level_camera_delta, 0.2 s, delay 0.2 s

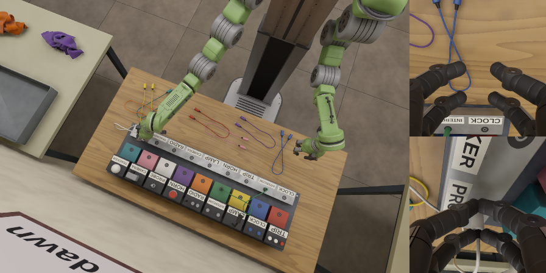R -326 1172 311, -46 89 3, -6 0 -100, 0, tips 18 -4 146, 18 5 146, -18 9 145, -18 -9 145. L 453 1073 199, 0 100 1, 92 0 -40, 24, tips 18 20 147, 18 -20 147, -18 -20 147, -18 20 147. Base. Camera 1237, 0 97 25, 100 0 0

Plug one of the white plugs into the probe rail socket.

R501497500500500499500t500525484i500464474m500467479r500533478 L501500501500500500499t500500500i500500500m500501500r500499500 B500500500
